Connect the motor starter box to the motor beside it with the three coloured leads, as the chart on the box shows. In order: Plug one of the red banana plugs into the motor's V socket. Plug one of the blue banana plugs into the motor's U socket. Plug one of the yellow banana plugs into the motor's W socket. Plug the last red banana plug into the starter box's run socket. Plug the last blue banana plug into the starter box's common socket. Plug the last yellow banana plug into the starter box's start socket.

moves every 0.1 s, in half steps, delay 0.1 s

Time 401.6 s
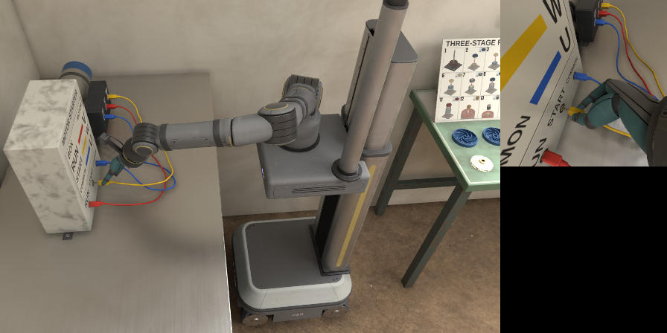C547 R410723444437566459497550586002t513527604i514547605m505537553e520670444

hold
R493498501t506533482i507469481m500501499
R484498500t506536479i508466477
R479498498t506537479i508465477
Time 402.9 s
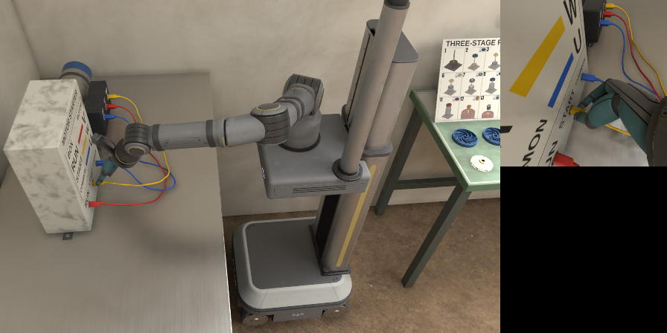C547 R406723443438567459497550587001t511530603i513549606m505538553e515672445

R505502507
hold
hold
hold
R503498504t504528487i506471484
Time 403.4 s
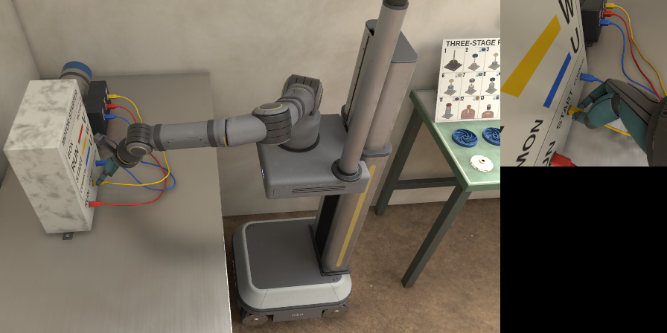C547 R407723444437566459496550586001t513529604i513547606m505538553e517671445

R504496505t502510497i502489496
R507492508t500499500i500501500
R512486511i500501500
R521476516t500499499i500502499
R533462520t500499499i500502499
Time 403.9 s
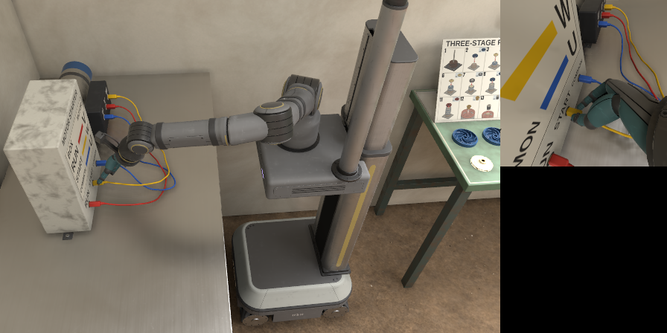C547 R408722445437566459496550586005t513526604i513549606m505538553e518670445

R551442523t500496500i499506500m500500501e553462499
R570422526t499490500i499511500m500499505e574452501
R583408526t499486500i499515500m500499504
R590402523t500483501i500517500m500499506
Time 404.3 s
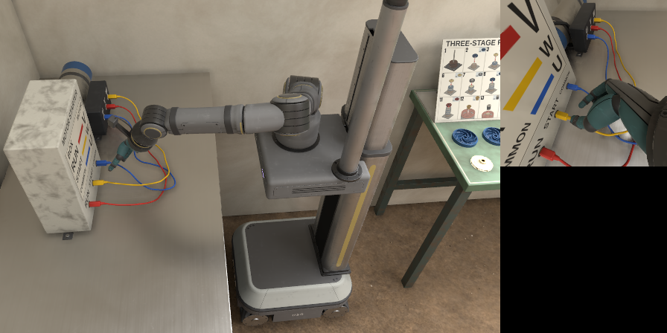C547 R418711449437566459496550586014t513520604i513557605m505537555e527663444

R591402521501500498500t500485500i500516500m500500505
R586406521t500490500m500500505
R570422517t500495500
R550442513
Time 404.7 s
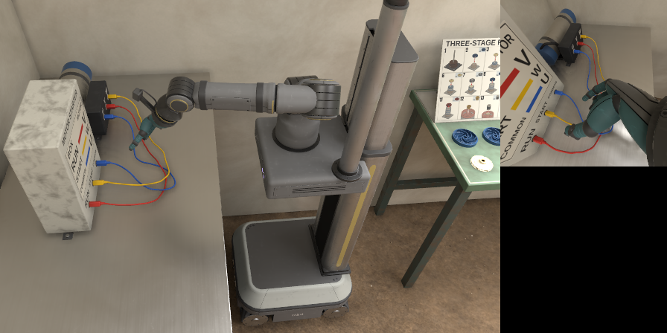C547 R434694452437566459496550586039t513504604i513575605m505537561e543654448

R528468508
hold
R501496503
hold
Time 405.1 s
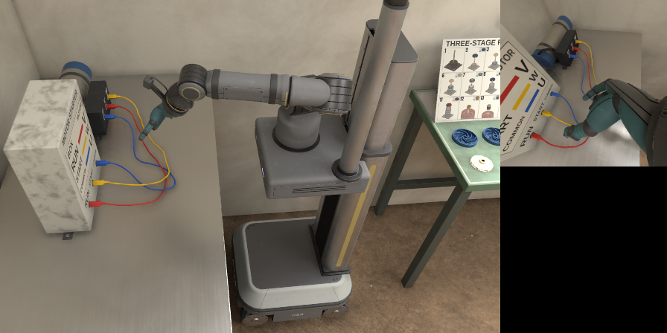C547 R439689453438567459496550587041t513503605i513575605m505537562e550652449

hold
hold
hold
hold
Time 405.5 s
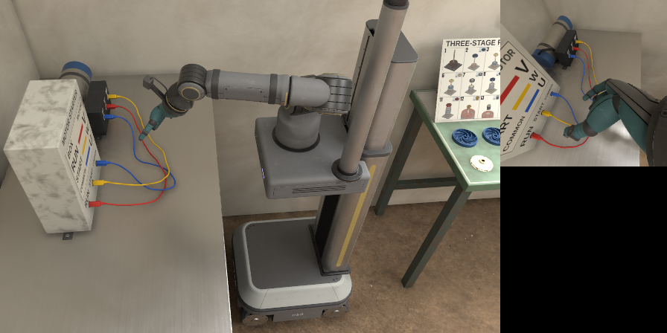C547 R439688453438567459496550587041t513503605i513576605m505537562e550652449

hold
hold
hold
hold
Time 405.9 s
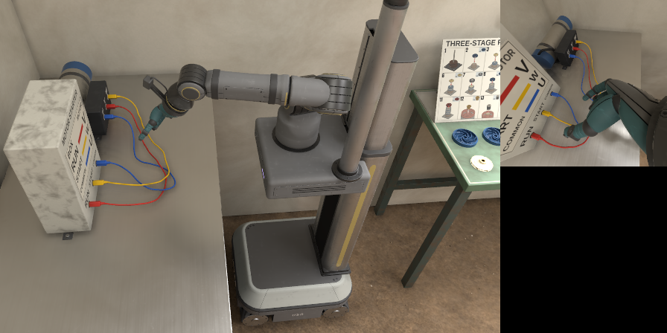C547 R439688453438567459496550587041t513503605i513576605m505537562e550652449

done
